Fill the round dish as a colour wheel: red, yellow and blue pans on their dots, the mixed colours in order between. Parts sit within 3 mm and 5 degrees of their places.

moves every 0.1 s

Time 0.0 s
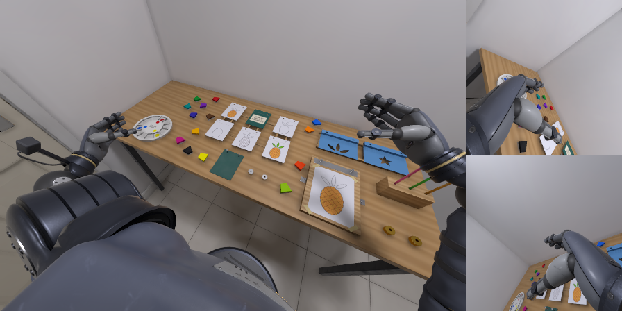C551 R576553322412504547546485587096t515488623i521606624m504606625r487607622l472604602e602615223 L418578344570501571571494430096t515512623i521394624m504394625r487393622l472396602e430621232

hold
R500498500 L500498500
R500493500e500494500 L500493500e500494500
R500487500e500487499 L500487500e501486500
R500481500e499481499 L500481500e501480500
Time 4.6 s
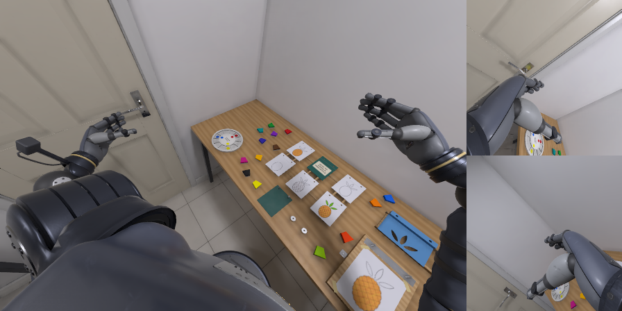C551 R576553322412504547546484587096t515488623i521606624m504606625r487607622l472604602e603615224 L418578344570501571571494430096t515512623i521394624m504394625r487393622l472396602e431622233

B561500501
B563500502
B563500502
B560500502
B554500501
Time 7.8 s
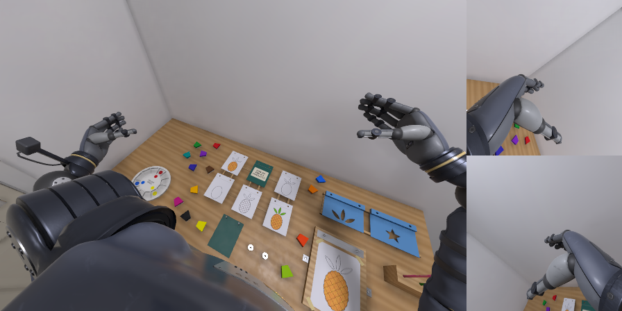C551 R576553322412504547546485588096t515488623i521606624m504606625r487607622l472604602e602615223 L418579344570501571571494430096t515512623i521394624m504394625r487393622l472396602e431621232

Li496500500m500544485r500542494l502524507
Li495500500m502555462r502563467l506554496
Lm502541456r503551448l507561468
Li498500500m502518469l505539455
Ll501511465
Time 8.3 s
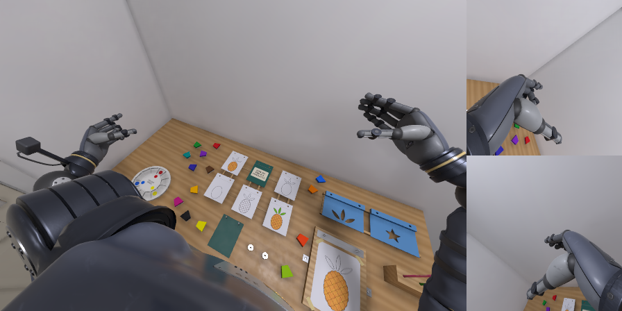C551 R576553322412504547546485587096t515488623i521606624m504606625r487607622l472604602e602615223 L418578344570501571571494430071t515512623i516396624m506456582r490460575l479462577e431621232

Lm500501494l500499483
Lt500499500i500501500m500500495r500500495
L501501501499501501500t500491501i500509501l501500497
L502502502498503502500t500487501i500511501
L505506508496509505500t500485501i500515501
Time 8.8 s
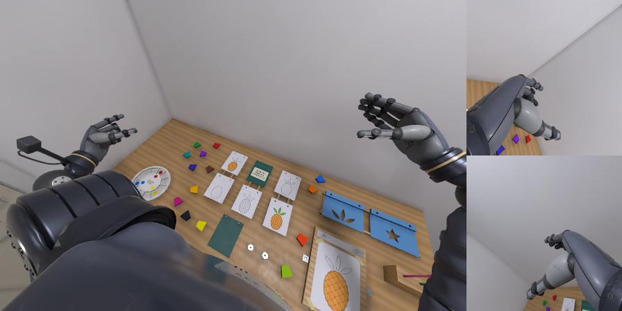C551 R576553322412504547546485587096t515488623i521606624m504606625r487607622l472604602e602615223 L418579344572503570570494429059t515504624i516403625m506456574r490460567l479461560e429621232

L508512516492517509500t500487500i500514500
L512517522489523514500t500494501i500507501
L516520527489528519500t501478499i501521499m500500498r500500498l500500498
L519522529490530522500t500493500i500507500m500500499r500499499l500500499
L521522529492530523500t501480497i501519497m500500498r500499498l500500498
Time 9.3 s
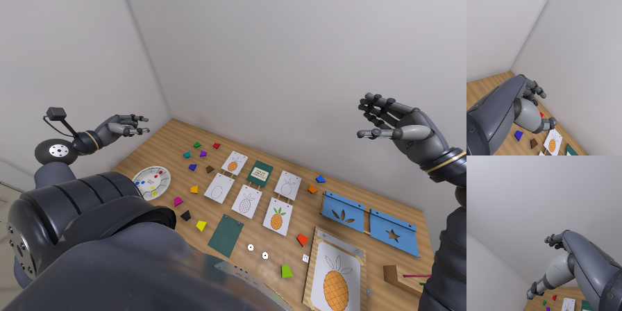C551 R576553322412504547546485587096t515488623i521606624m504606625r487607622l472604602e603615223 L426589355588535531535494406026t516482625i516426625m506456573r490460565l479461559e403611247

L522523529495530524500t499508500i499490500m500500501r500500501l500500501
L523523529498531524500
L523524528500530524500i499487501
L524525527503530524500
L525525526506530524500
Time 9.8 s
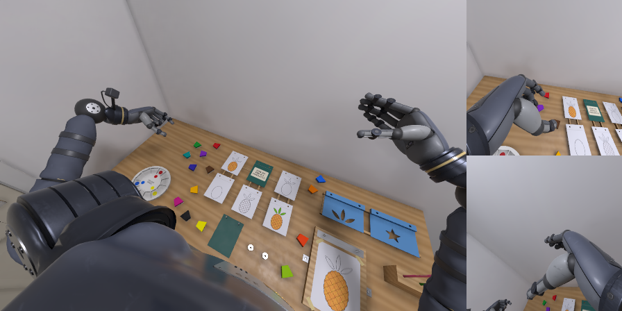C551 R576553322412504547546485587096t515488623i521606624m504606625r487607622l472604602e602615223 L437604368567572482480494402038t515489625i515417626m506456574r490460566l479461559e388594278

L526526525509530523500
L525527524512530521500
L524527522513529519500
L524527521515528517500
L524528520517528515500
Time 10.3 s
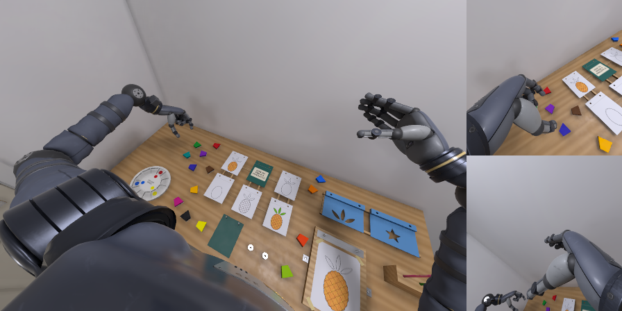C551 R576553322412504547546485587096t515488623i521606624m504606625r487607622l472604602e602615223 L448620380521594474433495426038t515490625i515417626m506456574r490460566l479461559e389577304

L524530519519529513500
L525533519521530511500
L526535519522530509500
L524535519524530507500
L522536519525531505500
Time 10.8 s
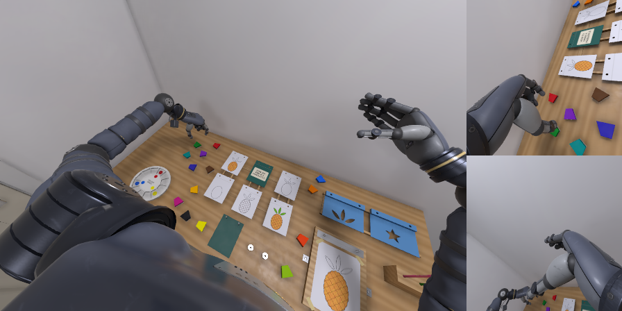C551 R576553322412504547546485587096t515488623i521606624m504606625r487607622l472604602e602615223 L459638392495600508404498471038t515490625i515417626m506456574r490460566l479461559e402588314

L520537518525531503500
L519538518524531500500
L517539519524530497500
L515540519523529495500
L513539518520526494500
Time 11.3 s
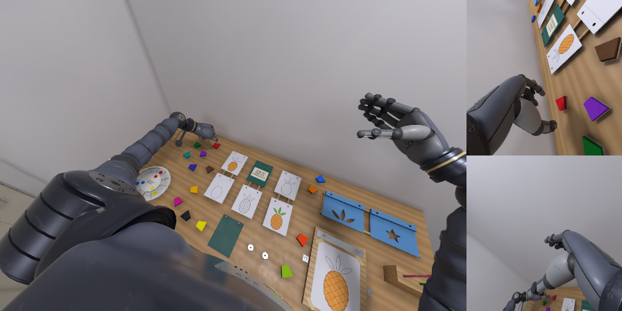C551 R576553322412504547546485587096t515488623i521606624m504606625r487607622l472604602e602615223 L470658404513587548403500526038t515490625i515417626m506456574r490460566l479461559e418601316

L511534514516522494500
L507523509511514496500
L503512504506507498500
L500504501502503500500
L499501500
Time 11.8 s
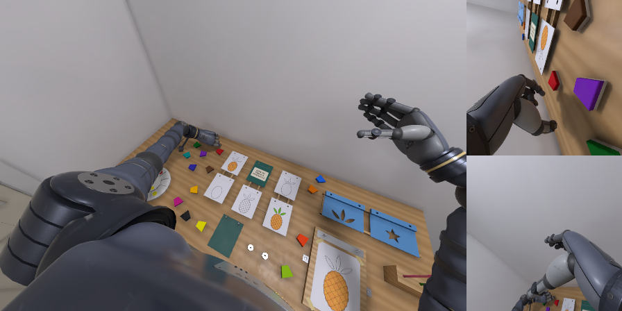C551 R576553322412504547546485587096t515488623i521606624m504606625r487607622l472604602e602615223 L474668408531576557412500547038t515490625i515417626m506456574r490460566l479461560e432604322

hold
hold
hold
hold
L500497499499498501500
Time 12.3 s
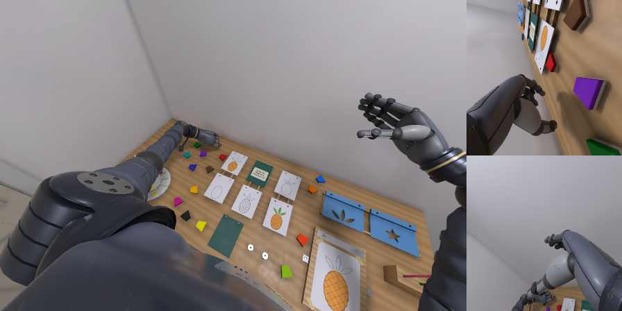C551 R576553322412504547546485588096t515488623i521606624m504606625r487607622l472604602e602615223 L474668408531576557412500547038t515490625i515417626m506456574r490460566l479461560e432604322

L502495498496495502500
L505492495490488504500
L508489492484482506500
L510489489478476506500
L511490489475472505500
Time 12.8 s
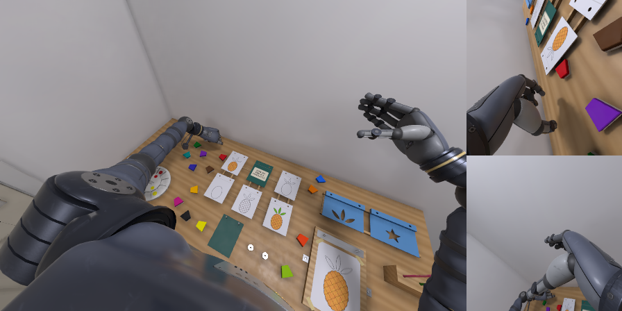C551 R576553322412504547546485588096t515488623i521606624m504606625r487607622l472604602e602615223 L476665405511589543403500523038t515490625i515417626m506456574r490460566l479461560e426603320

L511493489473470503500
L509496490472470500500
L508499490472470496500
L507500490472470494500
L506500489473470491500
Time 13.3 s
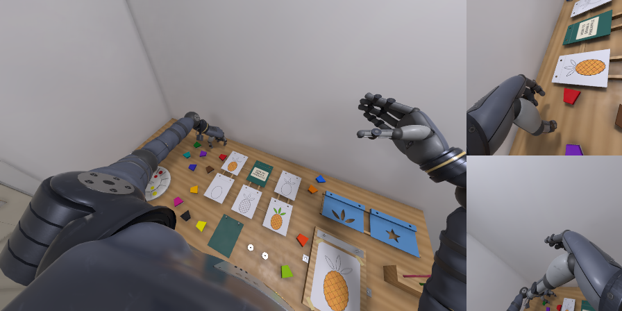C551 R576553322412504547546485587096t515488623i521606624m504606625r487607622l472604602e602615223 L480663397502600496405500469038t515490625i515417626m506456574r490460566l479461560e428602323

L505501488475470488500
L503505487477470485500
L502507488479471483500
L502510488482474483500
L502511489486478485500
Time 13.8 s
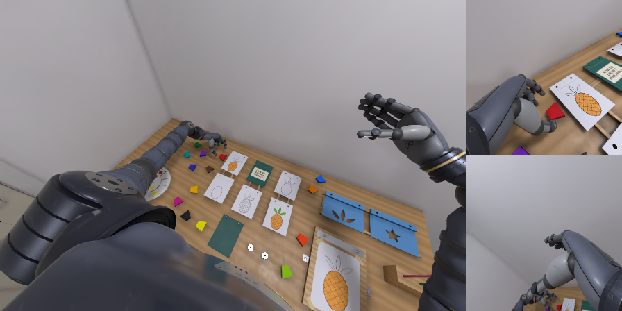C551 R576553322412504547546485588096t515488623i521606624m504606625r487607622l472604602e602615223 L484666390539586466434500424038t515490625i515417626m506456574r490460566l479461560e427608316

L501509492491485490500
L500505496496492494500
hold
L500502499
L500500500500500500500
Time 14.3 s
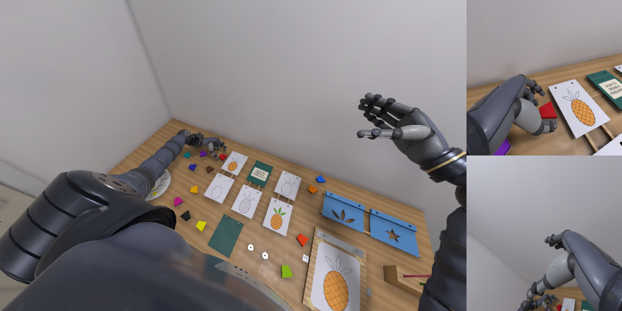C551 R576553322412504547546485587096t515488623i521606624m504606625r487607622l472604602e602615223 L485668388553578466446500416038t515490625i515417626m506456574r490460566l479461560e426611311

hold
L501501500t500495500i500504500
L501507499t500494500i500505500
L501512499
L501512500t500496500i500505500
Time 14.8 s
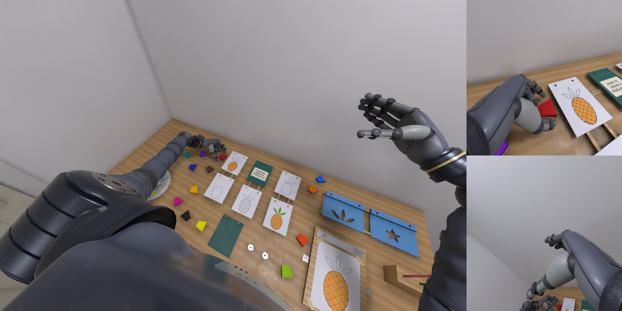C551 R576553322412504547546485587096t515488623i521606624m504606625r487607622l472604602e602615223 L485671387553578466446500416031t515485625i515421626m506456574r490460566l479461560e427612311

L501509500t500497500i500505500
L500506499t500497500i500505500
L500503500t501496500i500506500
Lt501496500i500506500
L500500500t500496500i500506500
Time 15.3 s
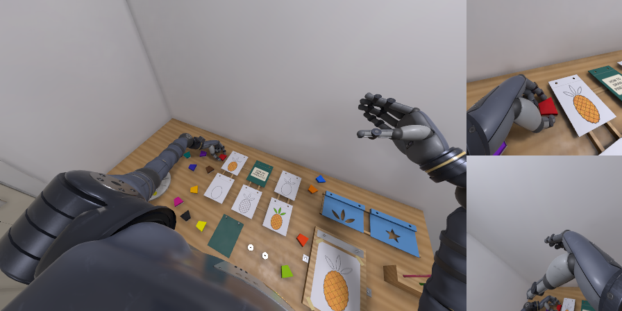C551 R576553322412504547546485587096t515488623i521606624m504606625r487607622l472604602e602615223 L485674388553578466446500416021t515479625i515430626m506456574r490460566l479461559e429612312

Lt500495500i500506500
Lt500495500i500506500
Lt500498499i500503499
Lt500494499i500508498m500500499r500499498l500500499
Lt501489497i502512496m500500497r500500497l501500497
Lt501486497i502513496
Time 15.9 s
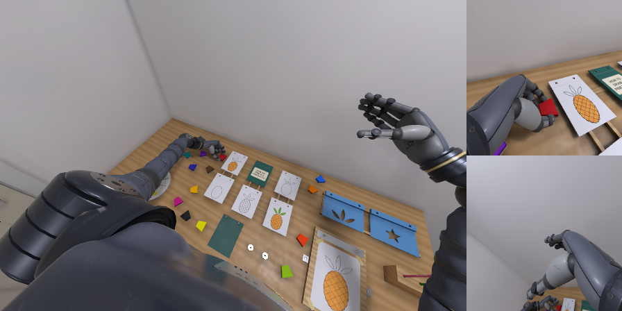C551 R576553322412504547546485588096t515488623i521606624m504606625r487607622l472604602e602615223 L485674388553578466446500416018t515478624i515433625m506456573r490460565l479461558e429612311

L500497500t501485497i502513497m500500497r500500497l501499497
L500494500t501485497i501513497m500500497r500500497l500500497e493497500
L500490500m500500497
L500487499i502515496m500500497r500500497l500500498
L500485500t501485497m500500497l500499498
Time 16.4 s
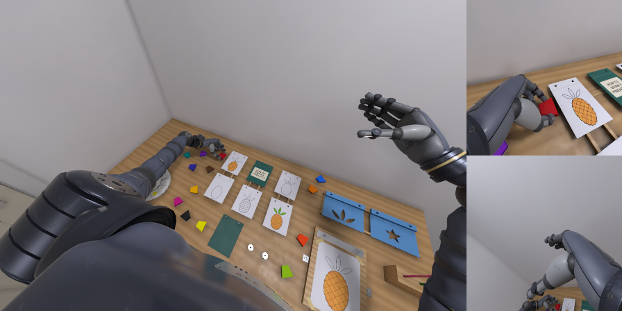C551 R576553322412504547546485588096t515488623i521606624m504606625r487607622l472604602e602615223 L485670388553578466447500415017t515477624i515433626m506456568r491460560l479461554e426611311

L500486500m500500497r500500497l500499498
L500491500m500500497r499499498l500499498
hold
Lt501485496m500499498r500499499l500499499
hold
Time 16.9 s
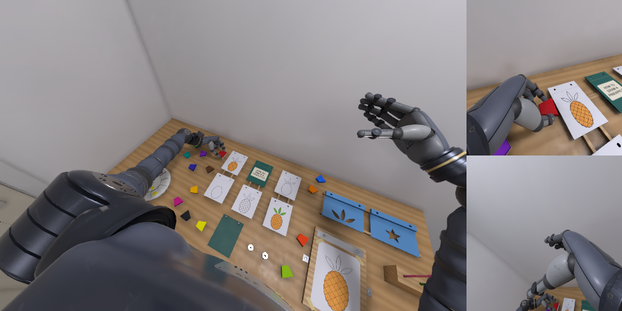C551 R576553322412504547546485588096t515488623i521606624m504606625r487607622l472604602e602615223 L485666388553578466447500416017t515477624i515434626m506455564r490459557l478459552e424610311

L500500499500499500500r500499499l500499499
L496499498500497500500
L489497496500494500500
L475493492500486500500r500499499
L460490486500478500500
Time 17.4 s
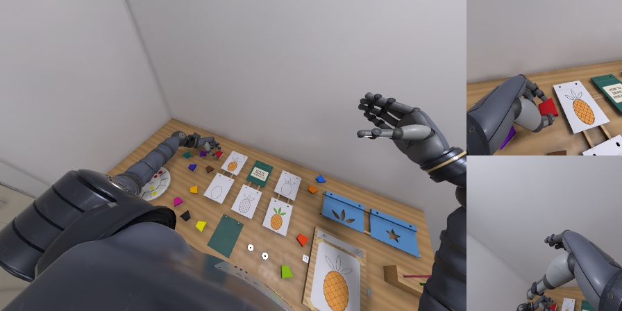C551 R576553322412504547546485588096t515488623i521606624m504606625r487607622l472604602e602615223 L477664385557578475460499408017t515477624i515434626m506455563r490458556l478458551e417610305

L448488481500471500500
L443488478500467500500
L442491477500466499500e460483443
L442494477500465499500e485503434
L440498477500464499500e510523427
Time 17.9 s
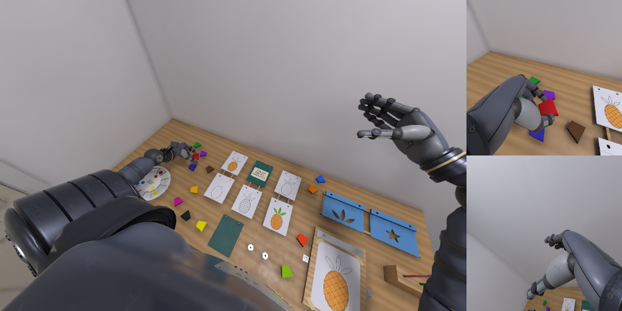C551 R576553322412504547546485588096t515488623i521606624m504606625r487607622l472604602e602615223 L447659375562578513520500402017t515477624i515434626m506455563r490458556l478458551e395604275

L438501477500463500500
L438506477499463500500
L439510477499463500500
L441514477499464500500e556529466
L445517479499465500500e548522479
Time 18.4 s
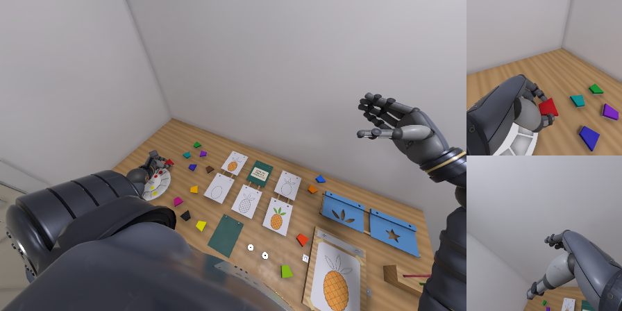C551 R576553322412504547546485588096t515488623i521606624m504606625r487607622l472604602e602615223 L414662365541577549576500435017t515477624i515434626m506455563r490458556l478458551e417620246

L457517483499472500500e539516491
L470515488499480500500e532513499
L485512493499488499500
L495508497
L500504499499499500500
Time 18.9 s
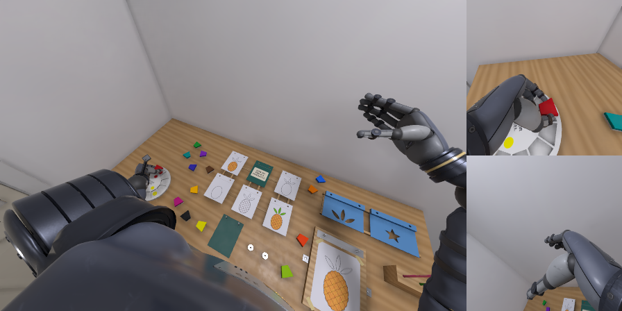C551 R576553322412504547546485587096t515488623i521606624m504606625r487607622l472604602e602615223 L402667361528577557590499457017t515477624i515434626m506455563r490458556l478458551e429625244

hold
hold
L501501500
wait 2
L501503500
L502505500
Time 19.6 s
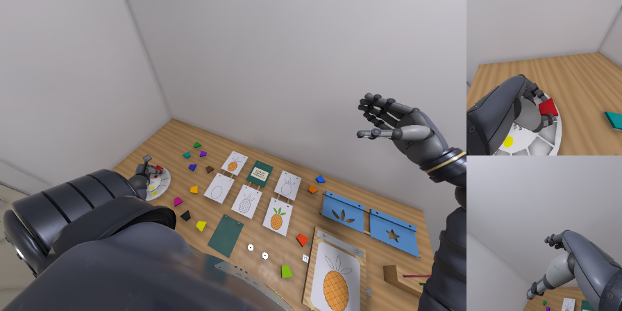C551 R576553322412504547546485587096t515488623i521606624m504606625r487607622l472604602e602615223 L403668361528578557590499457017t515477624i515434626m506455563r490458556l478458551e430626244

L502507500
L501507500
L500507500
L500506500
L500505500
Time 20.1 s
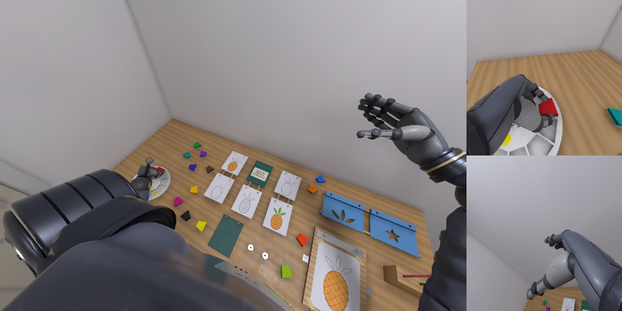C551 R576553322412504547546485587096t515488623i521606624m504606625r487607622l472604602e602615223 L403671361528578556590499457017t515477624i515434626m506455563r490458556l478458551e431626245

L500504500
hold
hold
hold
L500500500500499500500t501492499i501507498
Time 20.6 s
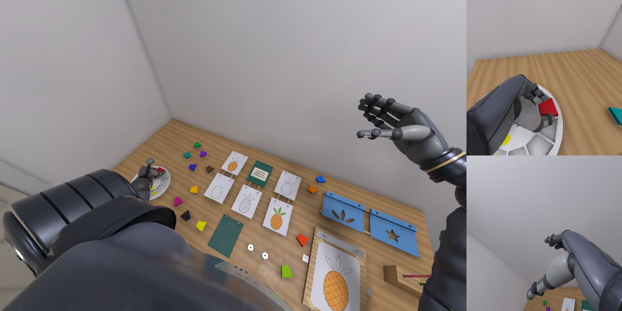C551 R576553322412504547546485587096t515488623i521606624m504606625r487607622l472604602e602615223 L403673361528578557590499457017t515477624i515433626m506455563r490458556l478458551e432626245

Lt500501500i500501500
Lt500502500i500499500
L500498500t500503500i500497500
L500492500t500503500i500496500
L500485500t500507500i500491500m500501503r500501502l500501501
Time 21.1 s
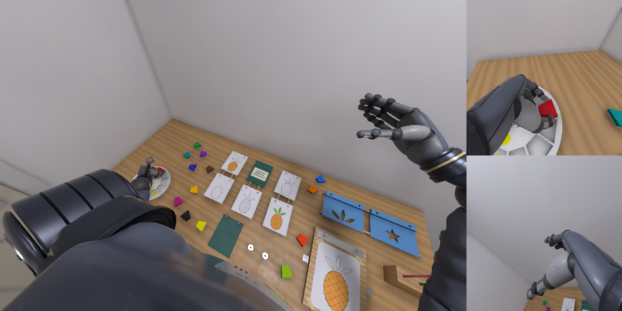C551 R576553322412504547546485588096t515488623i521606624m504606625r487607622l472604602e602615223 L403671361527578557591499458023t515480624i515429626m506455563r490458556l478458551e432627245

L500476500t500511500i500486500m500501506r500503503l501503503
L500470500t500508500r500502506l500501504
L500471500m500500506l500501503e488495496
L500477500m500500505r500500503l500500506e483493496
L500485500m500500504r500500502e484493497
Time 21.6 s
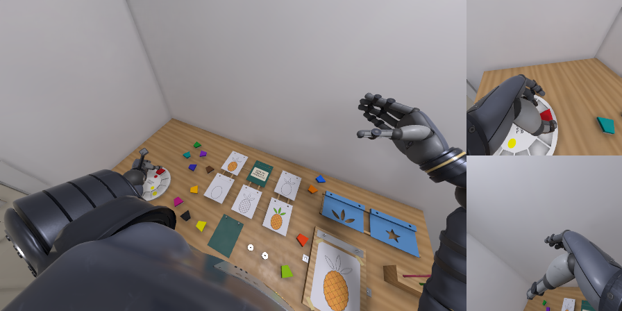C551 R576553322412504547546485588096t515488623i521606624m504606625r487607622l472604602e602615223 L403657361527578557591500458038t515490624i515416626m506456572r490460562l478461557e427624243

L500491500r500500502e488494498
L500495500m500500501r500500502e490495498
Lm500500501r500500502e491496498
Lr500500502
hold
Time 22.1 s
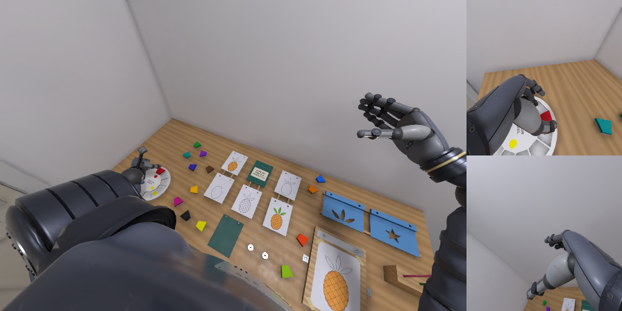C551 R576553322412504547546485588096t515488623i521606624m504606625r487607622l472604602e602615223 L403655361527578557591499458038t515490624i515416626m506456574r490460565l478460559e422622242

hold
B500500503
B500500511
B500500523
R499500501 L499500500 B500500536
R498500501 B500500547
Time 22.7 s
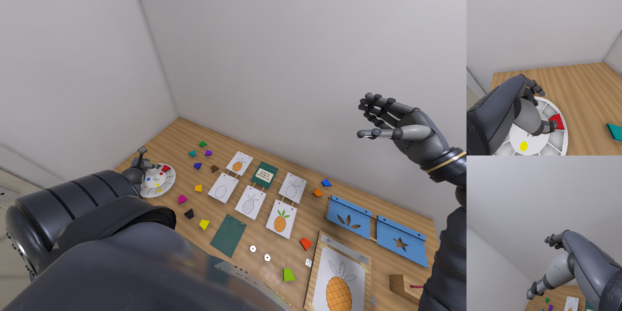C551 R576553322412504547546485587096t515488623i521606624m504606625r487607622l472604602e602615224 L403655361527578557591499458038t515490624i515416626m506456574r490460566l478460559e422622242

L498500499 B500500557
B500500564
R499500500 B500500570
B500500575
B500500578
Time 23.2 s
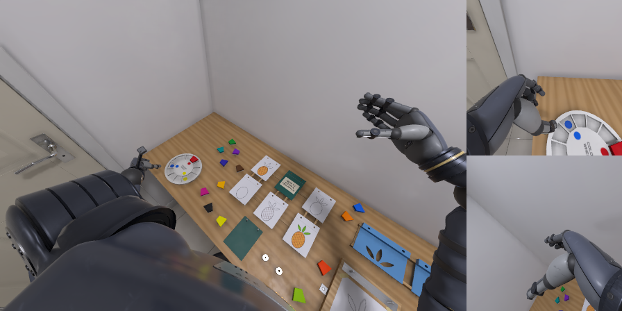C551 R576553322412504547546485588096t515488623i521606624m504606625r487607622l472604602e602615224 L403655360527578557591499458038t515490624i515416626m506456574r490460566l478460559e422622242

B500500579
B500500578
R500499500 B500500574
B500500569
B500500562
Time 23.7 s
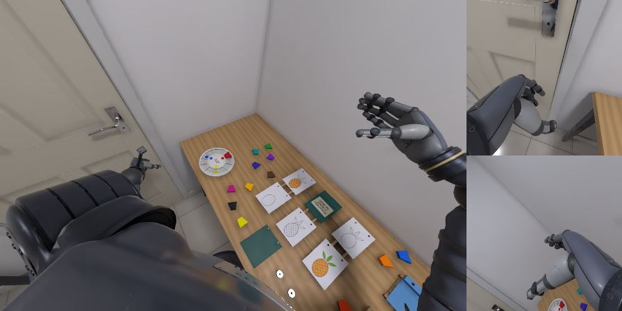C551 R575553322412504547546485588096t515488623i521606624m504606625r487607622l472604602e602615224 L403655360527578557590499457038t515490624i515416626m506456574r490460566l478460559e422622242

B500500553
R501500499 B500500543
L501500500 B500500532
B500500520
R501500499 B500500508
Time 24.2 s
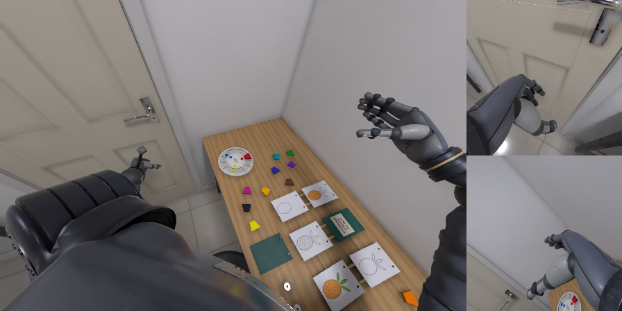C551 R576553322412504547546485588096t515488623i521606624m504606625r487607622l472604602e602615224 L403655360527578557590499457038t515490624i515416626m506456574r490460566l478460559e422622242

R502500499 L502499501
hold
hold
hold
hold
L503499498e498498497
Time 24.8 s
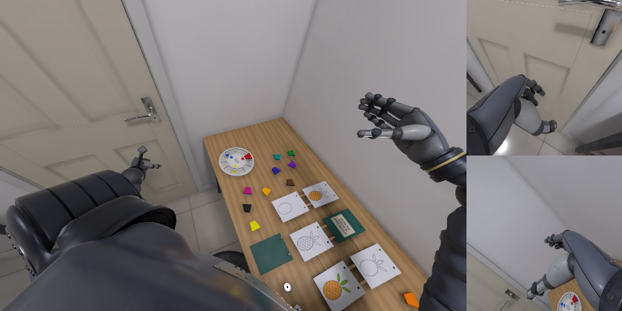C551 R576553322412504547546485587096t515488623i521606624m504606625r487607622l472604602e603615224 L403655361527578557591499458038t515490624i515416626m506456574r490460566l478460559e422622242

L509499495500502500500e494495493
L522497488500504500500e488488484
L536496480500506500500e482482477
L547495473500508500500e478477475
L553495469500509500500e479476476
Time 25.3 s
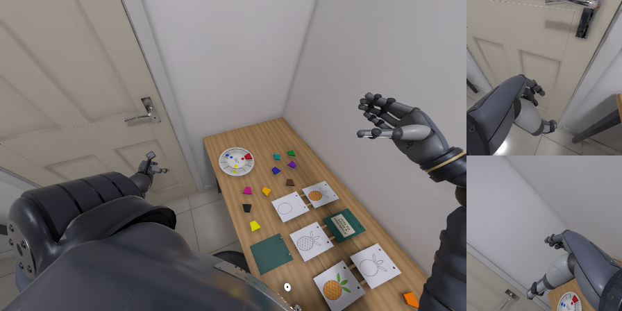C551 R576553322412504547546485588096t515488623i521606624m504606625r487607622l472604602e603615224 L418653353531578554587500450038t515490624i515416626m506456574r490460566l478460559e416615234

L556496468500510500500e484478480
L557497468500510500500e494484482
L557499469500510500500e497489486
L557500469499510499500e496491491
L556501469499511499500e494492496
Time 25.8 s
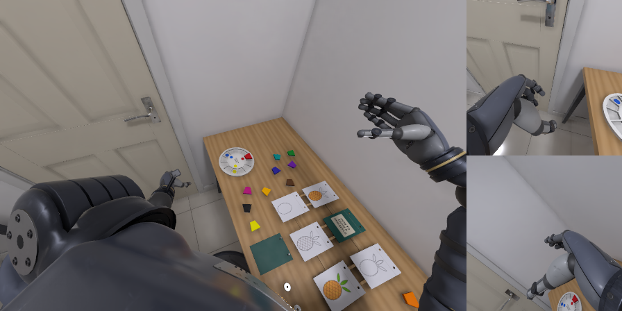C551 R576553322412504547546485588096t515488623i521606624m504606625r487607622l472604602e602615224 L449652336540578548577500436038t515490624i515416626m506456574r490460566l478460559e412607225

L556503469500511500500e499497497
L556505469500510500500e502502500
L556506469500510500500e504505504
L557508469500510500500e504508509
L556510468499510500500e507512511
